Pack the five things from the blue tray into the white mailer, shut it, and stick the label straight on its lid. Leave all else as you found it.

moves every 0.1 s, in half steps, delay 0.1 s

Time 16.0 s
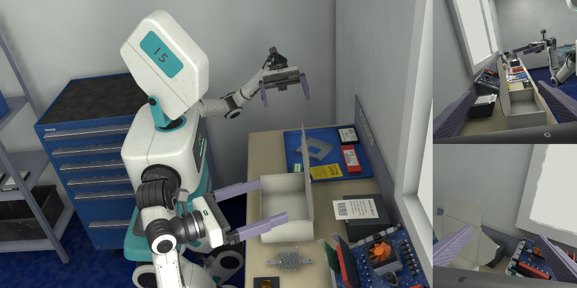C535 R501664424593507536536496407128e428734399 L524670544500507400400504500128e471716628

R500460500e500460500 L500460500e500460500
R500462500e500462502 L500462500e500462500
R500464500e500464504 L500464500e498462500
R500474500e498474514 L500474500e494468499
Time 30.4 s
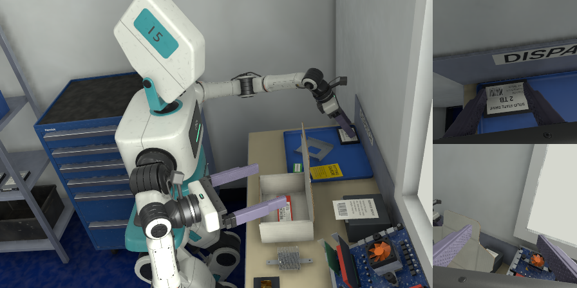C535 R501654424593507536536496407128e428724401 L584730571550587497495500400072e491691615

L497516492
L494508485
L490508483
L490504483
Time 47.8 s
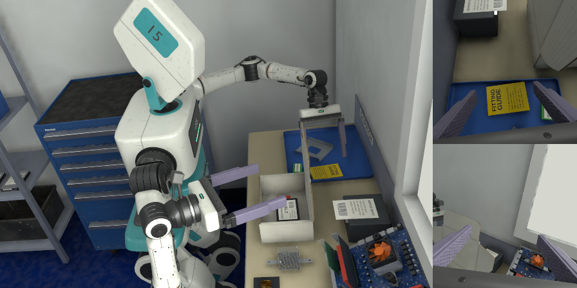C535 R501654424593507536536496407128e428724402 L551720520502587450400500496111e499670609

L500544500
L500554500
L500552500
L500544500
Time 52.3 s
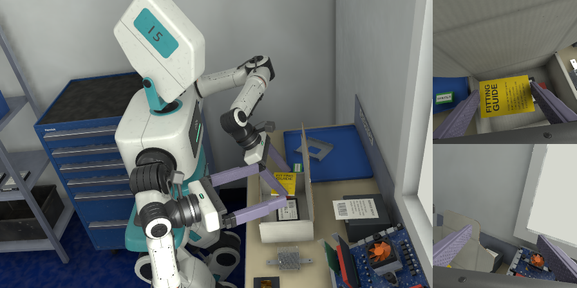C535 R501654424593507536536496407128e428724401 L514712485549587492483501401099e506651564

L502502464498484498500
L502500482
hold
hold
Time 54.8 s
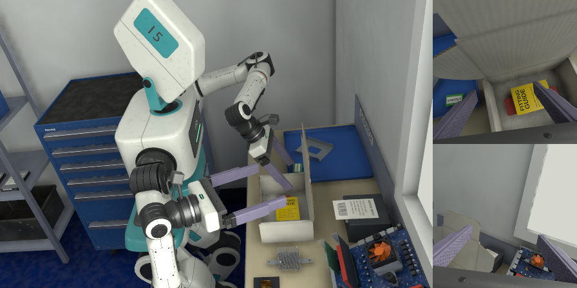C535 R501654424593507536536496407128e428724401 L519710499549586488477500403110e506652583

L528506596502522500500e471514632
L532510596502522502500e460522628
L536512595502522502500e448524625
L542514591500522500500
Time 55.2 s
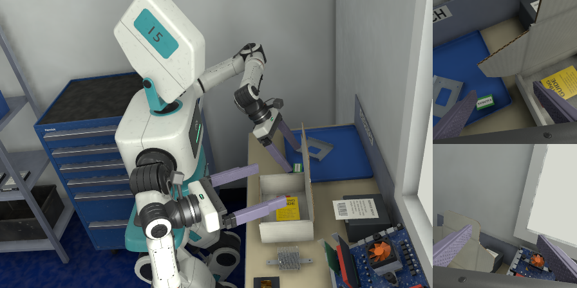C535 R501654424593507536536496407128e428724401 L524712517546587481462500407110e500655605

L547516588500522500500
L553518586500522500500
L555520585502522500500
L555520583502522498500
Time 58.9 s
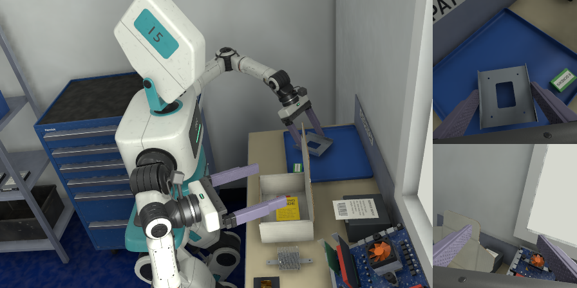C535 R501654424593507536536496407128e428724401 L546727555537587467434500425100e475668637

L429450452500480500500
L420470443500478500500
L418482437500476500500e542474464
L425484429500476502500
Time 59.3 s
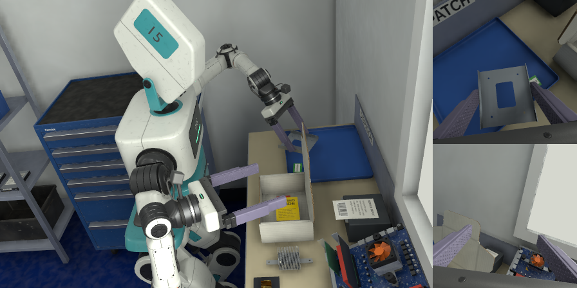C535 R501654424593507536536496407128e428724401 L530717544543587473446501416100e478664635

L434482420500476502500
L443480413498478502500
L454480406498478500500
L464482404500478500500e567466363
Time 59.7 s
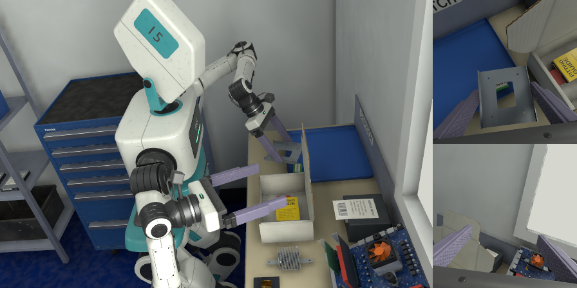C535 R501654424593507536536496407128e428724401 L516713524547586482463500407100e498656610

L473488398500480502500e550468359
L481492395498482502500e531476361
L490498392498480500500
L494500393498480498500
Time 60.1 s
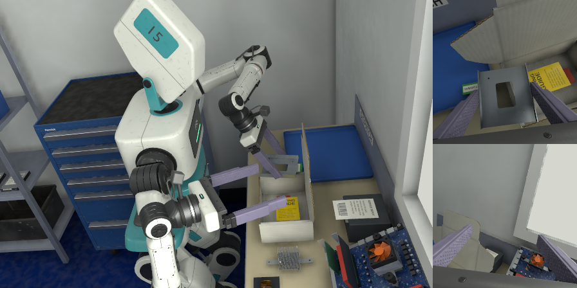C535 R501654424593507536536496407128e428724401 L512711502548587490479501402100e506650579

L497504395498482500500
L501504401498484500500
L502504426498488500500
L502502450498492498500
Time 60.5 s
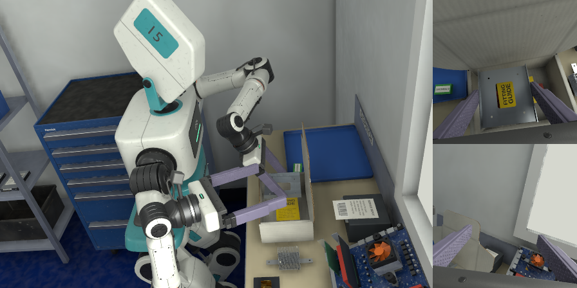C535 R501654424593507536536496407128e428724401 L511712483549587496491501400100e504650559

L501502476
hold
hold
hold
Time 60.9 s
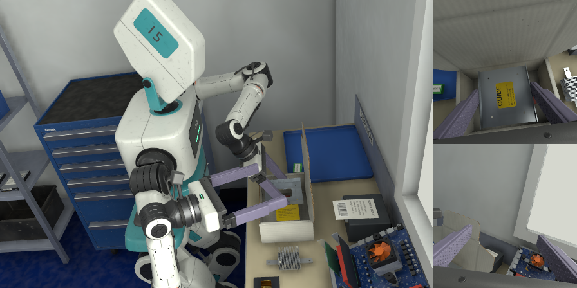C535 R501654424593507536536496407128e428724401 L512712478550586497493500400100e503651551

L500520500
L500544500
L500558500
L500560500
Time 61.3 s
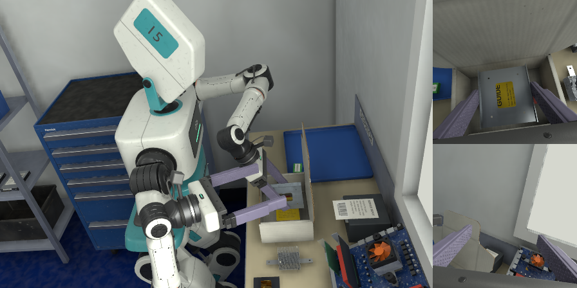C535 R501654424593507536536496407128e428724401 L512720478550586497493500400100e503654551

L500550500
L500534500500498500510
L498518500
hold
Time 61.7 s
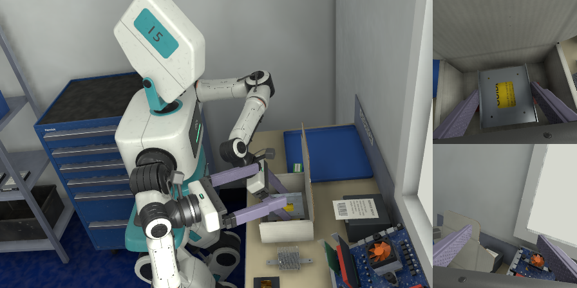C535 R501654424593507536536496407128e428724401 L512728478550586497494500400100e504659550

hold
hold
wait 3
L502470500
L502440502
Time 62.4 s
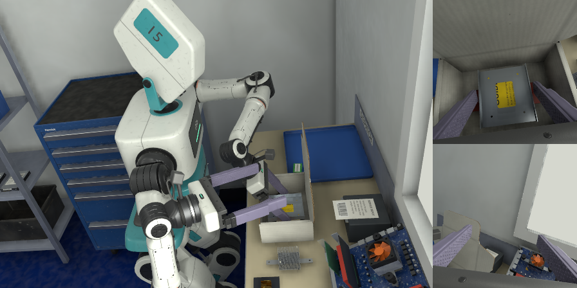C535 R501654424593507536536496407128e428724401 L511728478550587497494500400110e504657550

L504422517500502500500
L512420538500502500460
L523450569500502500460
L528486592502502500460
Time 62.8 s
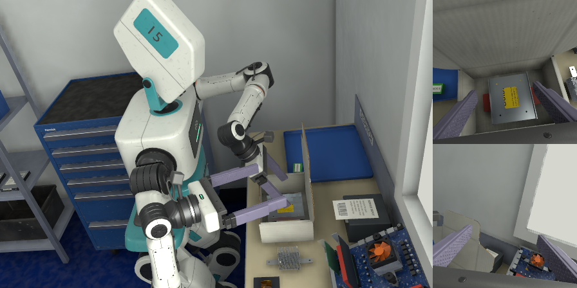C535 R501654424593507536536496407128e428724401 L513711484550586496493500400110e505650560

L531506602502504500500
L531508604502504502500
L531502604500506502473
L531500602500506500500e480506623
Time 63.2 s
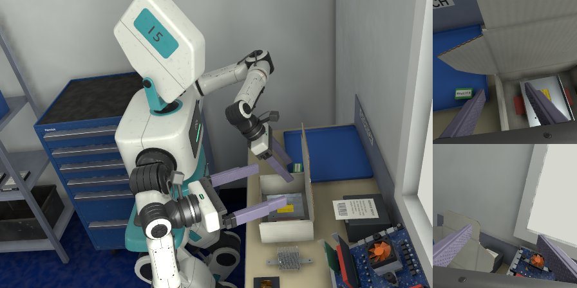C535 R501654424593507536536496407128e428724401 L520712506550587494489500401062e505652586

L530518596502508500500e472510612
L529536586502508500500
L523540567502506500500
L515534546
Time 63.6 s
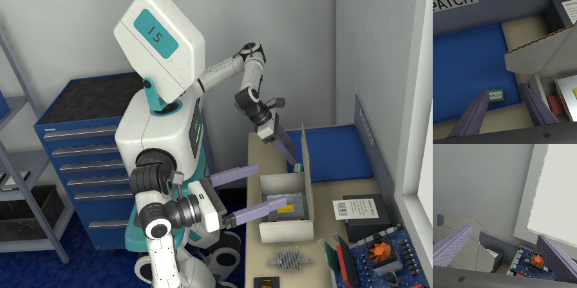C535 R501654424593507536536496407128e428724401 L526715524549587492484500401062e500655605

L508520523
L503506508500500500500
hold
hold
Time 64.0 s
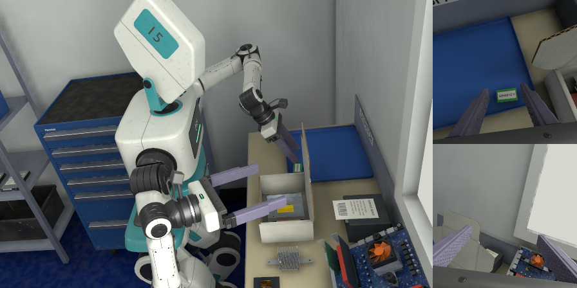C535 R501654424593507536536496407128e428724401 L528720531549587491482500402062e497658612

L500522498
L500544498
L500554500500502500500
L500550500
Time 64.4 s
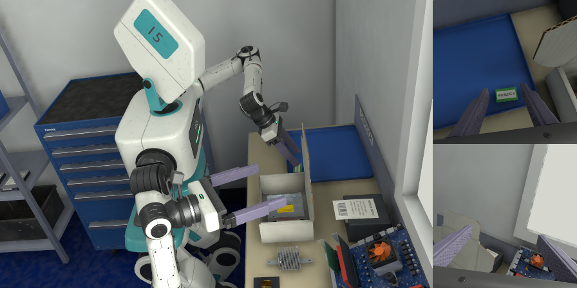C535 R501654424593507536536496407128e428724401 L528725530549587491482500402062e498661611

L500544500
L500534500
L500518500
hold
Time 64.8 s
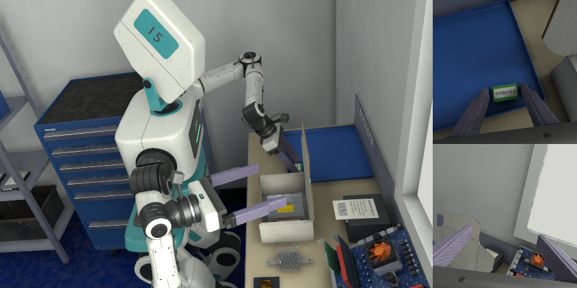C535 R501654424593507536536496407128e428724401 L528735530549587491481500402062e498667611

hold
L498500500500500500496
hold
L500500500
hold
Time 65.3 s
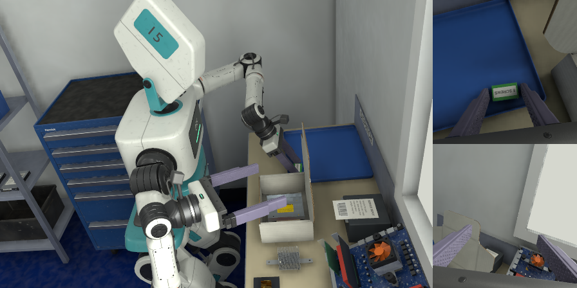C535 R501654424593507536536496407128e428724401 L528735530549587491481500402062e498667611

L500500500500500500496
hold
L500500500500500500496
hold
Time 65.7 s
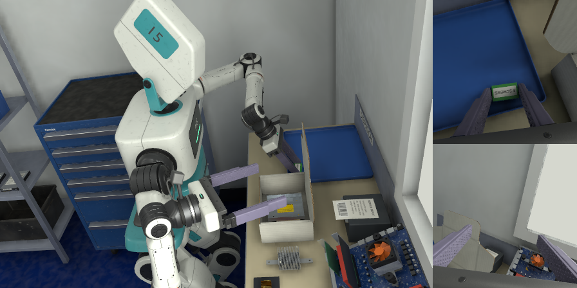C535 R501654424593507536536496407128e428724401 L528735530549587491481500402054e498667611

L500500500500500500496
hold
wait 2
L500470500e498476500
Re500500502 L498440496e500460498
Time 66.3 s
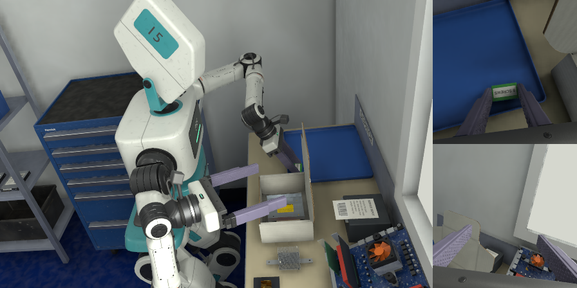C535 R501654424593507536536496407128e428724401 L528734530549587491481500402050e498667611

L488422481500498500500e508456483
L478418461500496500500e517450456
L466434440502496500500
L460448423502494500500
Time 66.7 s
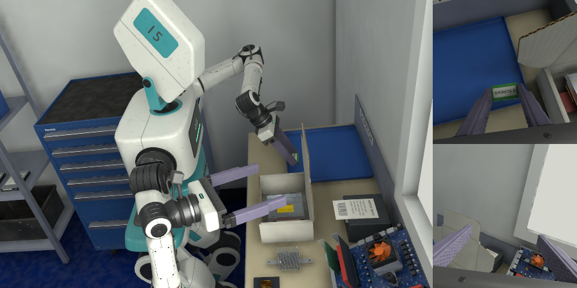C535 R501655424593507536536496407128e428724401 L524718525549587491483500401050e500657607

L459462413500492500500
L464476405500492500500
L475490401500494500500
L481500397498494500500
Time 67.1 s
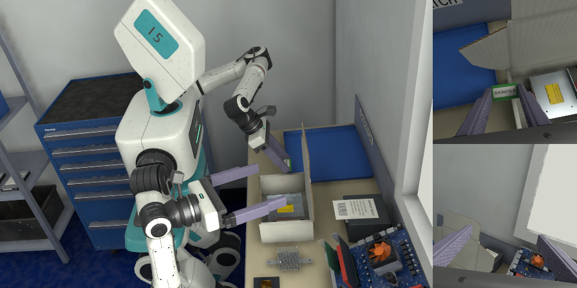C535 R501654424593507536536496407128e428724400 L516711502549587496489501401050e506650577

L481504397498494500500
L479506403498496500500
L482506422498498500500
L488504444498498500500
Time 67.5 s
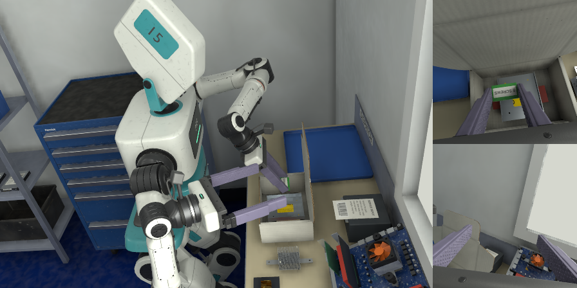C535 R501654424593507536536496407128e428724400 L511712482549587498493501400050e503651554

L493502473
L499502492
hold
hold
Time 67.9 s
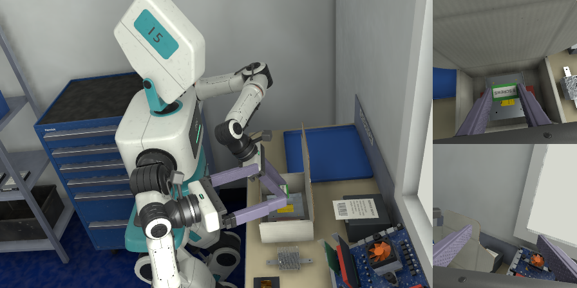C535 R501654424593507536536496407128e428724401 L511712478550587497494500400050e502651551

L500522500
L500544500
L500556500
L500558500
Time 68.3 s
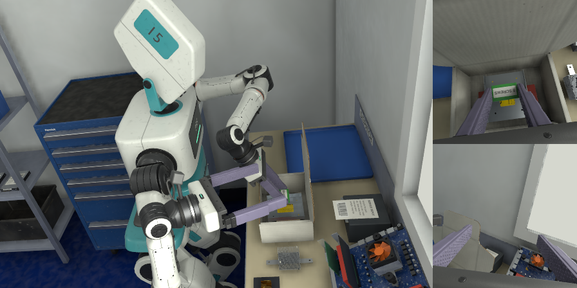C535 R501654424593507536536496407128e428724401 L511718478550587497494500400050e503653551

L500550500
L498536500500500500511
L498518500
hold
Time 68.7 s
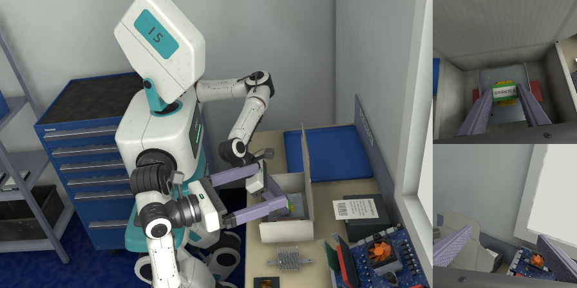C535 R501654424593507536536496407128e428724401 L511728478550587497494500400050e503658550

L500500500
hold
hold
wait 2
L500478500
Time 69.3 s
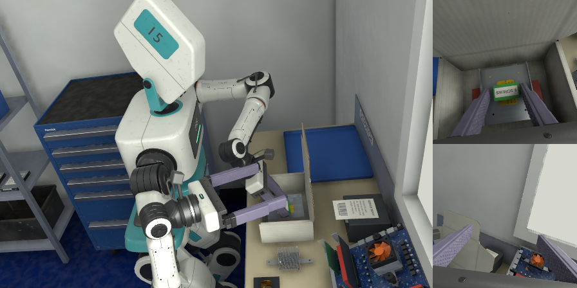C535 R501654424593507536536496407128e428724401 L511728478550587497494500400061e503659550

L500454502
L499432506
L499420510
L496420522
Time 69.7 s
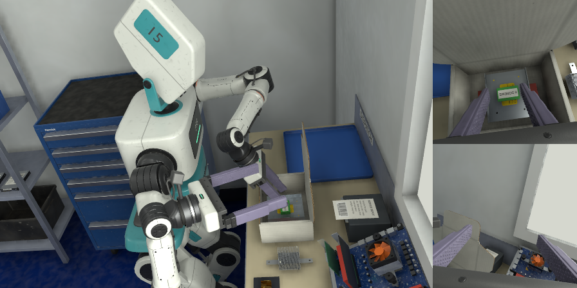C535 R501654424593507536536496407128e428724401 L510714479550587497494500400061e503652552

L493428531e495442532
L493444531e491438531
L493462523e493460523
L497482512500500500500e497482512
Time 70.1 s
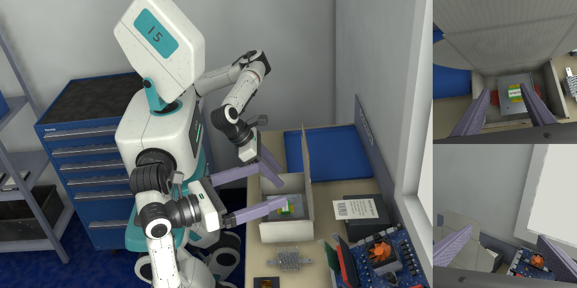C535 R501654424593507536536496407128e428724401 L509702486550587497494500400061e502641558

hold
hold
L500502500
B499500499
B492500490
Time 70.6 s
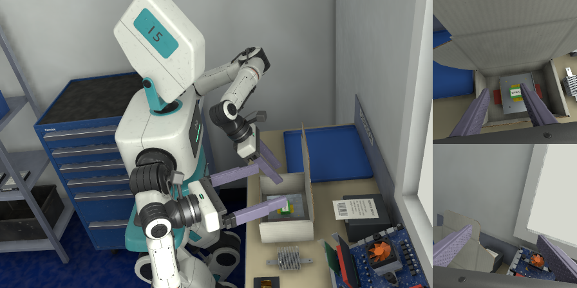C535 R501654424593507536536496407128e428724401 L509701486550587497494500400061e502641559

B479501473
R494498497 B465501456
L494496497 B455502444
R494498499 L496498498 B451502440
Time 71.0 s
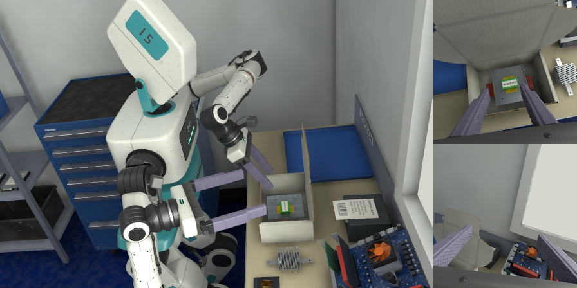C535 R486655418595507529529496405128e412724401 L499702480549587493486500401061e496641553

B454503443
B462502453
B475501468
R506502499 B490500486
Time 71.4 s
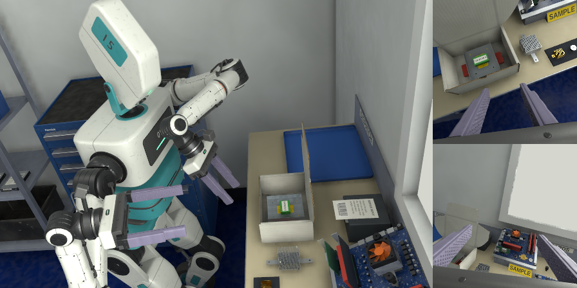C535 R445654410599507511512496401128e368724407 L469701468548587484469500405061e480641540

R508502499 L506502501
R508502501
hold
hold
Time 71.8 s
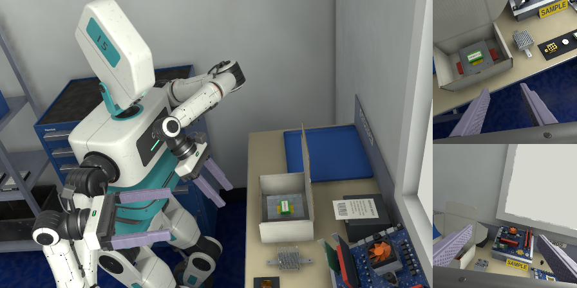C535 R444654410599507510510496401128e368724407 L468701468547587484468500405061e480641540

hold
hold
R523512507493492505460 L516498520502510500470
R549524513487484511460 L536498542504520498500
